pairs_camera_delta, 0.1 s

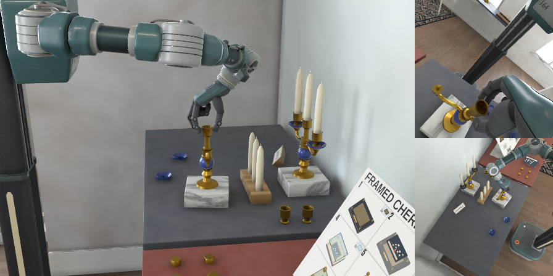R -1 -30 1379, 0 95 32, -99 3 -11, 34, tips 15 22 125, 24 71 126, 6 71 125, -10 40 66, -21 39 59. Base. Camera 671, -1 -94 -34

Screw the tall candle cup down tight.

position x=+0 y=+0 z=+1 rotation rx=-0.2 ry=+0.1 rz=-0.1 grip=-5 thumb thumb_x=+0 thumb_y=+4 thumb_z=+0 index index_x=+0 index_y=-5 index_z=+0 middle middle_x=+0 middle_y=-4 middle_z=+0 ring ring_x=+0 ring_y=+0 ring_z=+0 little little_x=+0 little_y=+0 little_z=+0 | base forward=+0 left=+0 turn_left=+0.0
